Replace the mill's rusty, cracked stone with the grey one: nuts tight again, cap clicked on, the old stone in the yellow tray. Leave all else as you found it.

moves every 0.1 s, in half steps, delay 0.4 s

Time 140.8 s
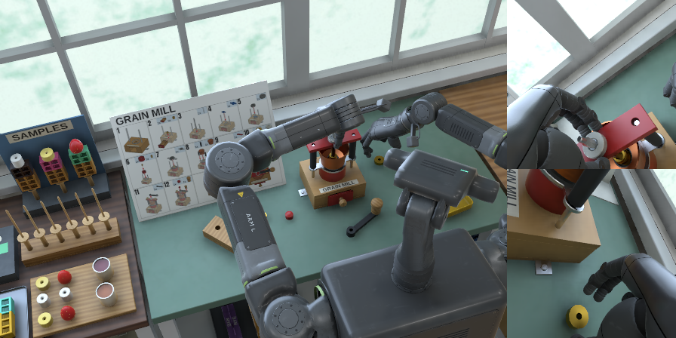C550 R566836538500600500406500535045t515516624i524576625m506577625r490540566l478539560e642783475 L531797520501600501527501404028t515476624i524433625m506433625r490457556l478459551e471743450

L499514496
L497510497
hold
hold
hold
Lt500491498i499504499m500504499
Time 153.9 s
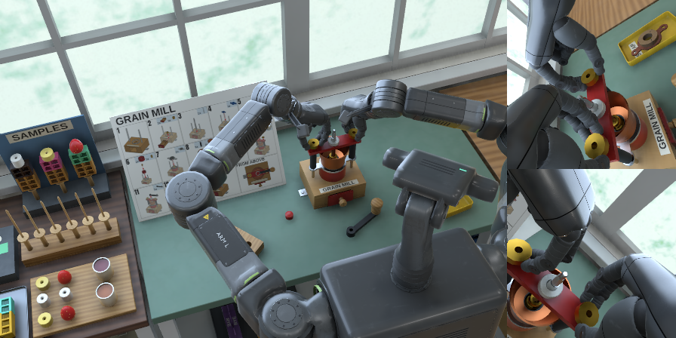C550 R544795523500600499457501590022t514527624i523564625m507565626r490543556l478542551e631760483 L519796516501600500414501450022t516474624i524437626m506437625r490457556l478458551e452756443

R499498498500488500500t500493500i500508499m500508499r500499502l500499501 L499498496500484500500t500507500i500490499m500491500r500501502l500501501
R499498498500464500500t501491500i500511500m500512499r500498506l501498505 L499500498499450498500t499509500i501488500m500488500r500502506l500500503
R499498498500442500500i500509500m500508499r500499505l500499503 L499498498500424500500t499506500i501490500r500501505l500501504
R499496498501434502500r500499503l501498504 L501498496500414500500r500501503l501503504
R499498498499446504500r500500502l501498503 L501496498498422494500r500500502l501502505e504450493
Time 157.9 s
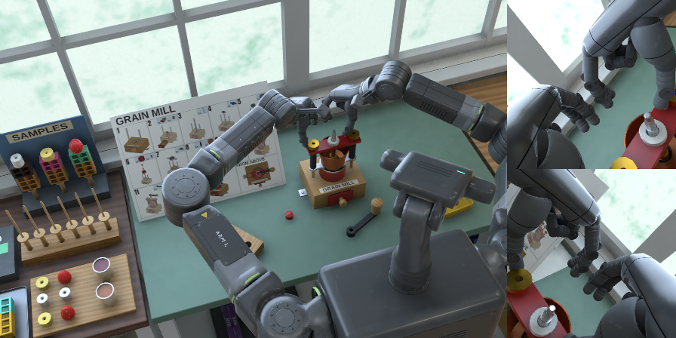C550 R536795533482598491430494571046t522517625i524577626m507578625r490540566l478539559e631766483 L518796529521598502476507403054t511492624i524422626m506422626r490460566l478461560e454751443

Rt501499500 Lt501500500
hold
hold
hold
L503496495
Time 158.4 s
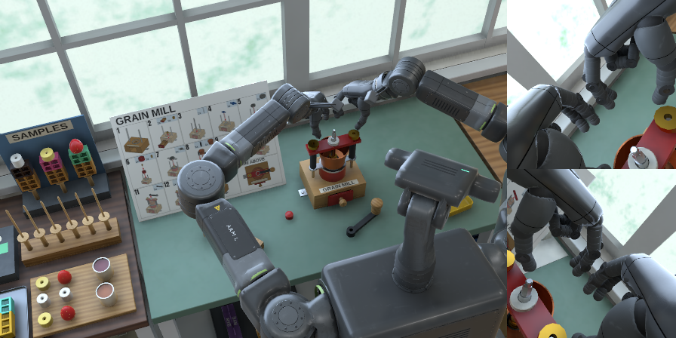C550 R542795534482598491430493571046t514517625i524577626m507578625r490540566l478539559e634767482 L524796530520598502476507403046t515483624i524422626m506423626r490460566l478461560e457750445

hold
L499498498
R499498498
hold
R501498496 L501498496
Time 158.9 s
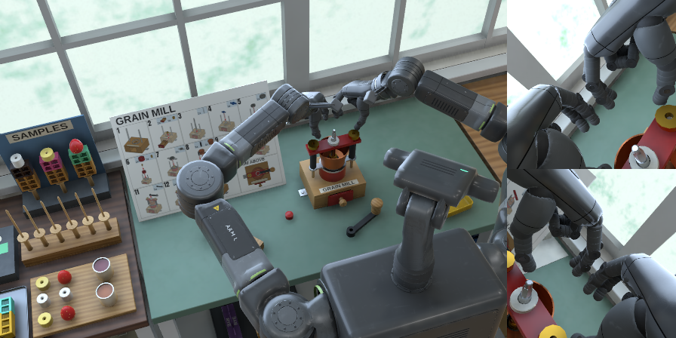C550 R542795534482598491430493571046t515516625i524577626m507578625r490540566l478539559e634767482 L524796530520598502476507403046t515483624i524422626m506423626r490460566l478461560e457750445

R509498481 L502498479
R520500463 L503498460
R513500444 L494498443
R492500438 L485498440
R461498457 L464500456t498507501e463492471
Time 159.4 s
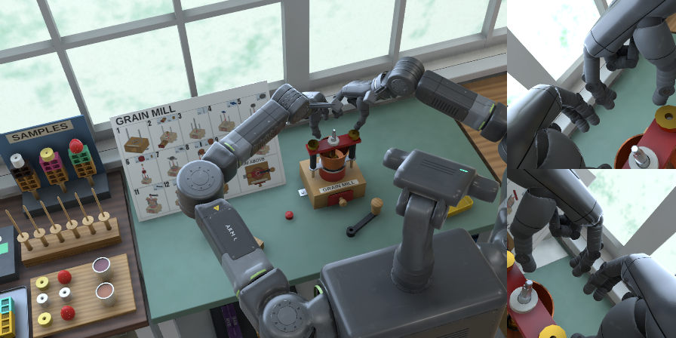C550 R542795534482598491430493571046t515516625i524577626m507578625r490540566l478539559e635767481 L524796530520598502476507403046t515483624i524422626m506422626r490460566l478461560e456750445

R437498489 L449500481t495509501
R439498528 L455500517
R460500555 L474502545t494502500
R503498560e479496506 L507500552t496499500
R541498542t499501500e512494497 L533498541t498495500
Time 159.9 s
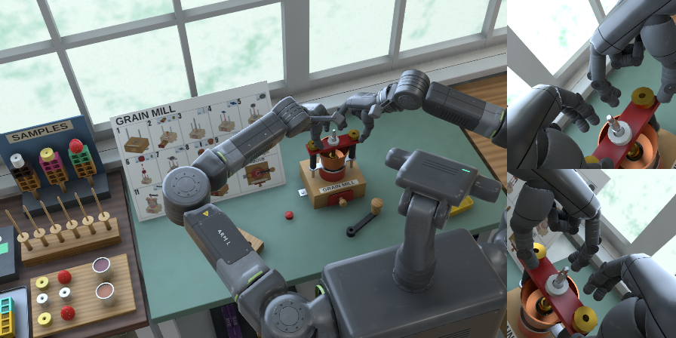C550 R540796523481598492430493571046t515516625i524577626m507578625r490540566l478539559e635767481 L521796519520598502476507403046t519483625i524422626m506423626r490460566l478461560e447748438

R564496504 L546496509t500494500
R563496465 L545496476t504493500
R535496440 L529498448t509494500
R501496433 L510498428t514500501
R482496445t502496500 L499498432t518510503
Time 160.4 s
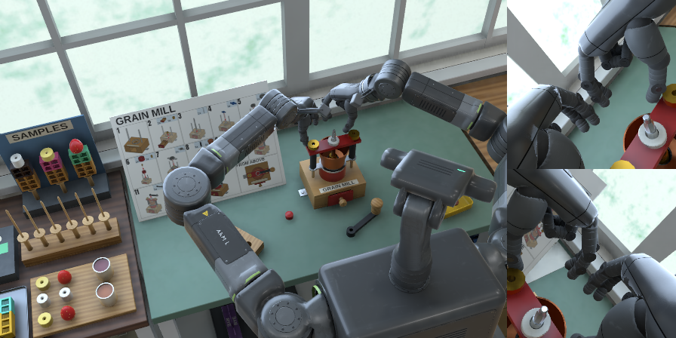C550 R538796535482598491430494571047t515516625i524577626m507578625r490540566l478539559e632767482 L519796528520598502476507403052t508489624i524422626m506422626r490460566l478461560e453750443

R478492461500498500500t505497500 L495498445t518523506e475490478
R488476479503494495500 L501480460497504505500t518536508
R496460487507490488500t501500500 L507460467498510513500t518546509
R504464491510488483500t499501500 L510454468497514518500t516554508
R500492485502500499500 L500492485502500499500t520556507i500504500m500503500 B500500500
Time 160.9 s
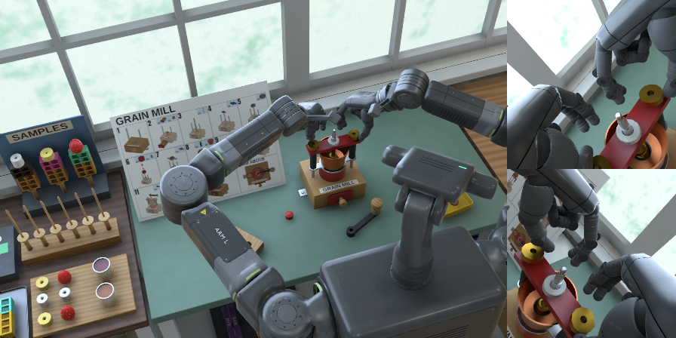C550 R542796523482598491430493571047t514516624i524577626m507578625r490540566l478539559e640767479 L521796520520598503476508403015t506453616i524422626m506422626r490460566l478461560e447748438

L499492482503496495500t522555505i500506500m500506500
Lt521552503
Lt518554502
Lt518555502
R498496494 L511496472t517555502
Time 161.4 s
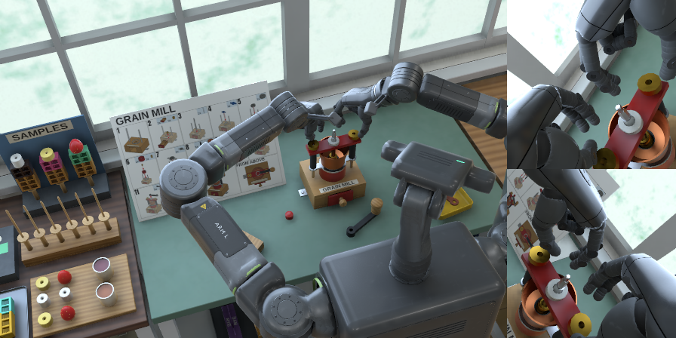C550 R542793523486599493427495568046t515516624i524577626m507578625r490540566l478539559e639765480 L519796522515599503473507404019t513458620i524424626m506424626r490460566l478461560e448747439

L511496472t515555501
L511498472
L511498474t514554501
L509498474
L509500474t513552501
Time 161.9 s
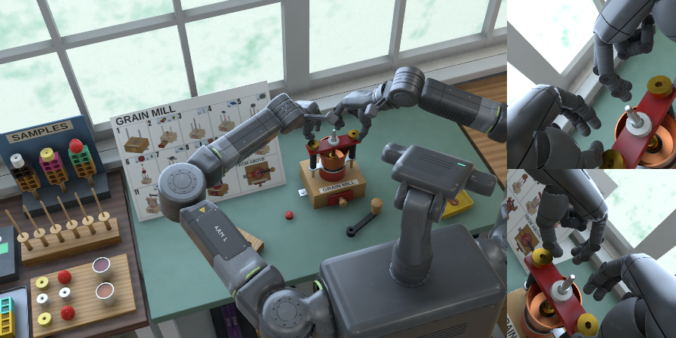C550 R542793522486599493427495569046t515516624i524577626m507578625r490540566l478539559e638765480 L518795522514599504473508404015t516458621i524428626m506428625r490460566l478461560e448747439

L508500477
L508500479
Lt513550500
L508502479
L507502479t513548500
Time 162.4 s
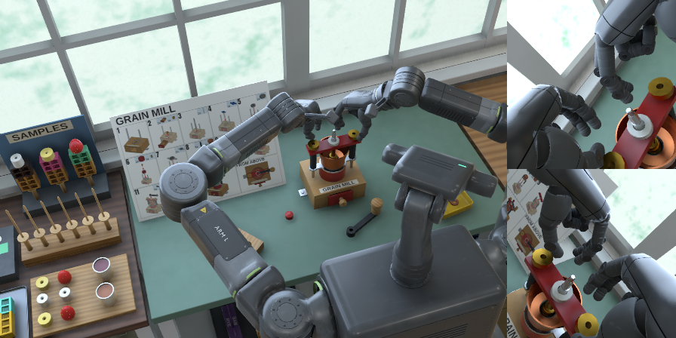C550 R542793522486599493427494569046t515516624i524577626m507578625r490540566l478539559e638765480 L518795523514599504473508404017t516461622i524428626m506428625r490460566l478461560e449747440

L508502479t513547500
R499496498 L510502485t513545500
R501496502 L510502491t512544500
R502494506 L512502499
R502494508 L511502503t512539500
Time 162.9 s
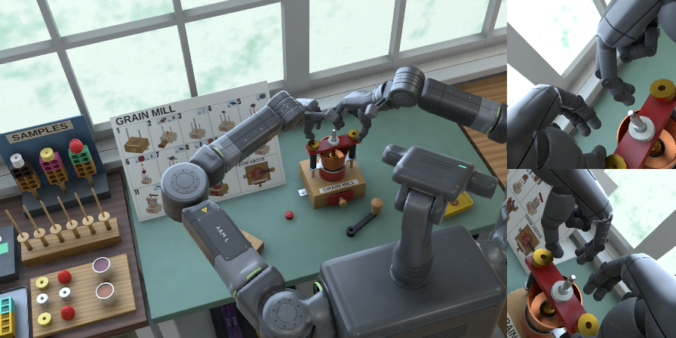C550 R542793522486599493427494569046t515516624i524577626m507578625r490540566l478539559e638765480 L518795524514599504473507404020t517464623i524428626m506428625r490460566l478461560e450747440

R500492506 L511498503t512535499
R499492504 L509492502t511530499
R500488500 L509484495t510526498
R501486498 L508474491t510522498
R501486496 L507472488t510520498
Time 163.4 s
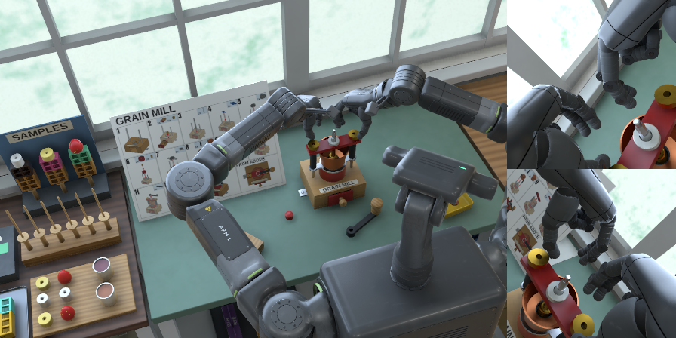C550 R542793524486599493427494569046t515516624i524577626m507578625r490540566l478539559e637765480 L519795527514599503473507404034t517477625i524428626m506428625r490460566l478461560e453748443

L501486489498500501500t505512499
L498498499t492485501
Lt489479501
Lt490481500
Lt496490500
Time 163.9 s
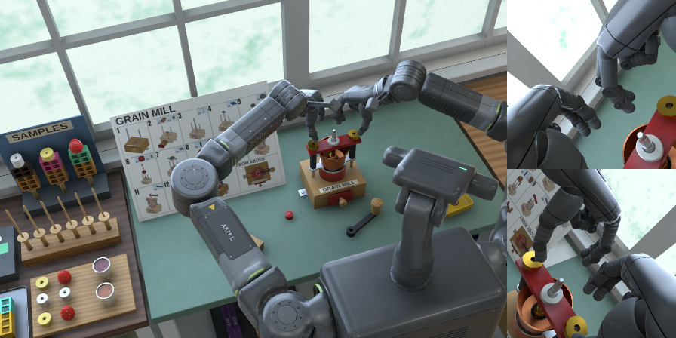C550 R543790524486599493427494569046t515516624i524577626m507578625r490540566l478539559e637764480 L521791527514599502472506404057t526501624i524428626m506428625r490460566l478461560e454747443

R498496494
L498494494t500498500
R499496496 L497496497
hold
hold
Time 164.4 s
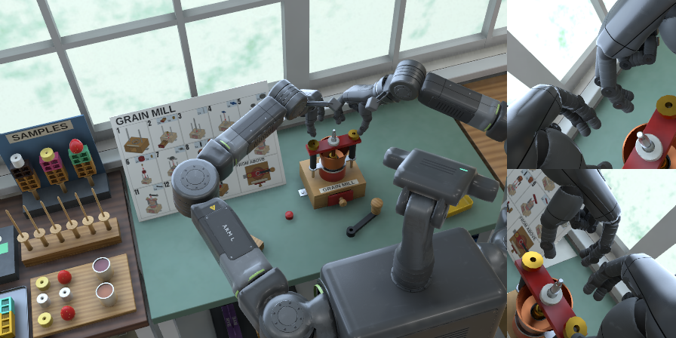C550 R542791525486599493427494569046t515516624i524577626m507578625r490540566l478539559e637764481 L521792528514599502472505404036t515480625i524428626m506428625r490460566l478461560e455747443

hold
R500498494503496495500 L499496482499504504500t499502500i500498500m500498500
R504498491505492490500 L496496466499508511500t499506500i500495500m500494500e491482490
R503498489507488488500 L494494458498510513500
R505498488509488487500 L494494458498510513500
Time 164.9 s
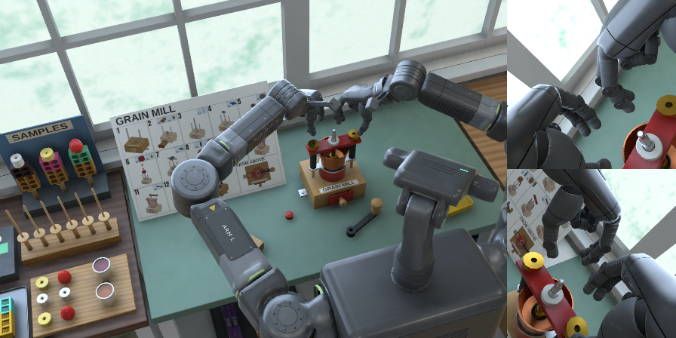C550 R542791525486599493427494569046t515516624i524577626m507578625r490540566l478539559e636764481 L520791528514599502472506404035t515478625i524428626m506428625r490460566l478461560e455747443

R505498490509490487500 L497496459498512513500
R505498490509484487500 L495496462498506513500
R502498493506458492500 L497498476498474509500
R501498496501428496500 L499498488499440504500
R499498498500412500500 L501498498501422502500e544458514
